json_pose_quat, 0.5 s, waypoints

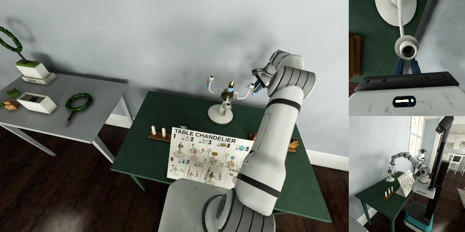R 786 -170 966, 12 8 -99, 90 41 14, 19. Base. Head 13 52. Camera -3 168 1570, 60 14 -78, 23 -97 0
{"arm": {"position": [0.786, -0.170, 0.966], "rotation": [0.029, 0.540, 0.838, 0.067], "gripper": 0.019}, "base": [0.000, 0.000, 0.000], "head": [0.228, 0.901]}

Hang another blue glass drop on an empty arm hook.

{"arm": {"position": [0.781, -0.159, 0.957], "rotation": [-0.044, 0.531, 0.839, 0.114], "gripper": 0.018}}
